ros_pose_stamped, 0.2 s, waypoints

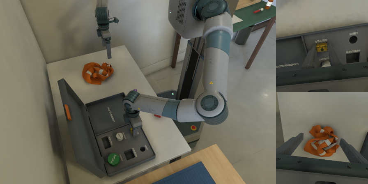R 501 -193 168, 0 0 -100, -1 100 0, 128. L 507 370 41, 0 0 -100, -5 100 0, 35. Base. Camera 680 922 1005, -22 -63 -75, -94 33 1
right_pose: {position: {x: 0.5012, y: -0.1928, z: 0.1679}, orientation: {x: -0.004, y: 1.000, z: -0.002, w: 0.001}}
right_gripper: {position: 0.1280}
left_pose: {position: {x: 0.5066, y: 0.3703, z: 0.0408}, orientation: {x: -0.025, y: 1.000, z: -0.001, w: 0.000}}
left_gripper: {position: 0.0349}
base: {forward: 0.0000, left: 0.0000, turn_left: 0.000}

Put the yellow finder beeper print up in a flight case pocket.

right_pose: {position: {x: 0.5013, y: -0.1925, z: 0.1679}, orientation: {x: -0.004, y: 1.000, z: -0.001, w: 0.001}}
left_pose: {position: {x: 0.5065, y: 0.3710, z: 0.0397}, orientation: {x: -0.026, y: 1.000, z: -0.002, w: 0.000}}
left_gripper: {position: 0.0725}
base: {forward: -0.0001, left: -0.0001, turn_left: 0.000}
